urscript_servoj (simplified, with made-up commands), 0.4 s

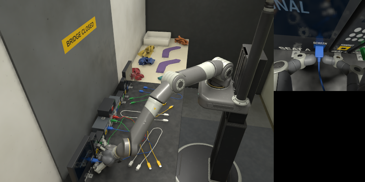R joints -48 76 12 55 114 -54 29, 673 565 43, 73 -3 -68, 2 -100 7, 13, tips 0 -20 158, 30 127 155, 0 17 161, -30 125 157. Torso joints 868. Camera 226 1206 1047, 24 -78 -58, -96 -27 -3
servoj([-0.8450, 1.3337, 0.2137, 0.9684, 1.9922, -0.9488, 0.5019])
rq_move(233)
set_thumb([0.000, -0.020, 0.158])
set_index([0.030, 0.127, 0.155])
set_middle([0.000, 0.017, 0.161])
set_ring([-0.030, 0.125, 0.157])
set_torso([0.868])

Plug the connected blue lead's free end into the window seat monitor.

servoj([-0.8531, 1.3122, 0.2063, 1.0095, 1.9788, -0.9495, 0.5265])
rq_move(197)
set_thumb([0.000, -0.029, 0.158])
set_index([0.030, 0.125, 0.157])
set_middle([0.000, 0.029, 0.160])
set_ring([-0.030, 0.126, 0.156])
